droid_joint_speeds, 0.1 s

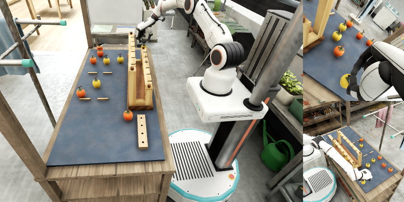R joints 76 59 51 17 80 -116, 372 -671 913, 0 1 -100, 100 5 0, 0, tips 25 55 155, 27 75 156, 9 64 89, -14 60 80, -31 59 72. Torso joints 541. Base. Camera 536 713 1484, -14 -75 -64, -99 14 6

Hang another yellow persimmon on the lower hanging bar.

[0.06, -0.65, 1.12, 0.30, -0.45, -0.06, 1.00, 0.000, 0.000, 0.000, 0.000, 0.000, 0.000, 0.000, 0.000, 0.000, 0.000, 0.000, 0.000, 0.000, 0.000, 0.000, 0.000, 0.000, 0.000, 0.00]
